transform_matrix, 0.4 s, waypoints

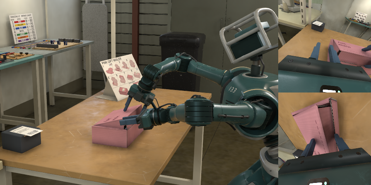R 543 -62 112, 40 -6 -91, -90 18 -41, 64. L 551 137 138, 96 -16 -23, -16 -99 2, 29. Base. Camera 308 1660 660, 12 -96 -25, -99 -12 1
right matrix: -0.190 -0.896 0.402 0.543 -0.982 0.180 -0.063 -0.062 -0.016 -0.407 -0.913 0.112; gripper: 0.064
left matrix: 0.230 -0.163 0.959 0.551 -0.020 -0.986 -0.163 0.137 0.973 0.018 -0.230 0.138; gripper: 0.029
base: 0.000 0.000 0.000

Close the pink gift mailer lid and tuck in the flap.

right matrix: -0.198 -0.972 0.124 0.531 -0.980 0.199 -0.006 -0.059 -0.019 -0.122 -0.992 0.114; gripper: 0.073
left matrix: 0.231 -0.162 0.959 0.550 -0.020 -0.987 -0.162 0.137 0.973 0.018 -0.232 0.138
